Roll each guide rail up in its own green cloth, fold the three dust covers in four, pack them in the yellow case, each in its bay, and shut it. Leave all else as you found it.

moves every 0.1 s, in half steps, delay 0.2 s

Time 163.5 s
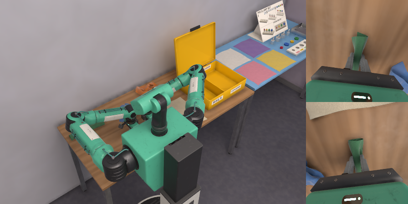C542 R492873603500600500561500420020e573781625 L465875581500600500439500580020e394789530

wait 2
R474498501 L474492501501502502500
R449496502500502500500e447494507 L450488501e475484477
R439496495 L440490492e468484472
R441496485 L443490484
R445496477 L446490475500502500500
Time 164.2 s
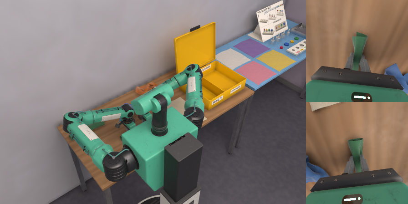C542 R483873603500600500560500420020e564779627 L456874581500600500440500580020e389787526

R445496471 L445492471
R441498469 L442494468
R438498466 L440496465
R439496464 L439496464e462488454
R440496462501500502500 L439494464
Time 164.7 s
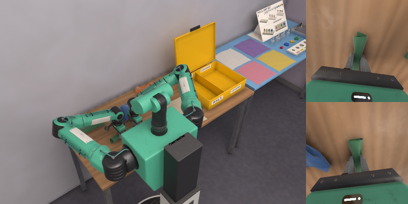C542 R467873595500600500560500420020e546781627 L440873574500600500440500580020e377785514

R441498464e430506487 L441494464
R440498465e431502486 L440496465
R441496467e432508483 L440496468
R442498468e436510482 L441496469
R444500472e437508480 L444496472
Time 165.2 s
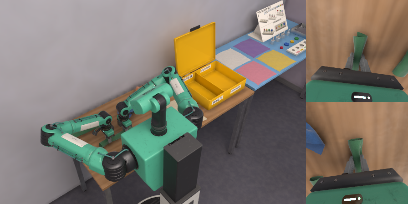C542 R450872586500600500560500420020e528783623 L423873565500600500440500580020e368782499

R442498477 L442494477
R443496481 L442494482
R441498485 L440496486
R437498492 L437496492
R435498496 L435496499501500502500
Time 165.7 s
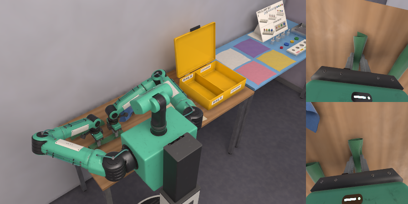C542 R433872580500600500560500420020e512785617 L406873559500600500440500580020e362782485

R443498505 L442496506e495496486
R450498512 L449496515
R458500521 L457496524
R466504528 L464498529
R467504535 L468498536
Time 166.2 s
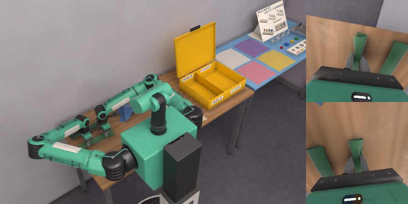C542 R417873583500600500560500420020e501788610 L390874561500600500440500580020e360782481

R471506536 L469500538
R483506523 L481498524
hold
L504496502
hold
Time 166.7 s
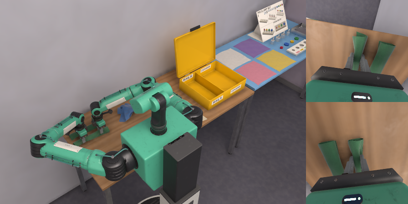C542 R410873590500600500560500420020e497790608 L383874568500600500441500580020e361784485

R503498500500500500500
hold
hold
hold
L504496499
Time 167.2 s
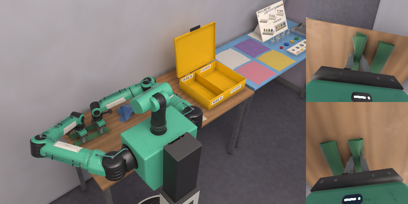C542 R410873590500600500559500420020e497790608 L383874568500600500441500580020e361784485

R503498500
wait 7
R502500499500500500510 L503500500500500500510
R503504497500500500509 L503500500500500500508
hold
R504502499
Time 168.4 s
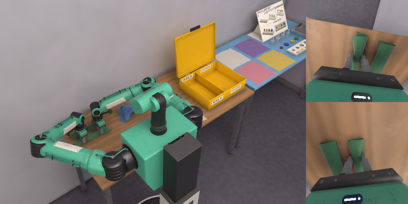C542 R410873590500600500560500420029e497791608 L384875568500600500440500580028e361784485

hold
hold
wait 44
R502498499500498500507 L502498499500500500508
hold
hold
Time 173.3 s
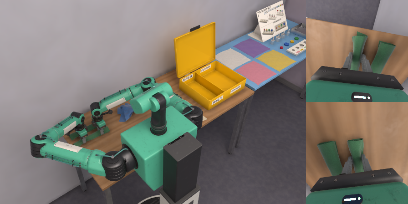C542 R411874590500600500560500420029e497791608 L383875568500600500440500580028e361784485

hold
R503496500501500502508 L503498500500500500507
hold
R503492500 L504492499
R503478500 L504478499
